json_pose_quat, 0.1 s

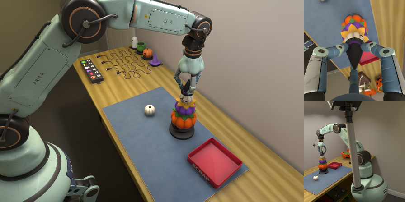R 585 -77 276, 0 0 -100, 59 -81 0, 30, tips 0 -23 146, 20 12 146, -21 11 146. Base. Camera 147 -529 746, 38 65 -66, 86 -51 -1
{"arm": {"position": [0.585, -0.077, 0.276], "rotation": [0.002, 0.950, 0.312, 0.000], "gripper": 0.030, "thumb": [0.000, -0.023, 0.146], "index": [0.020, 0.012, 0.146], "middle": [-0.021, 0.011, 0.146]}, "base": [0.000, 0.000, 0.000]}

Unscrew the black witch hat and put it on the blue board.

{"arm": {"position": [0.586, -0.077, 0.277], "rotation": [0.002, 0.848, 0.530, 0.001], "gripper": 0.015, "thumb": [0.000, -0.009, 0.140], "index": [0.003, 0.002, 0.137], "middle": [-0.001, 0.001, 0.137]}}
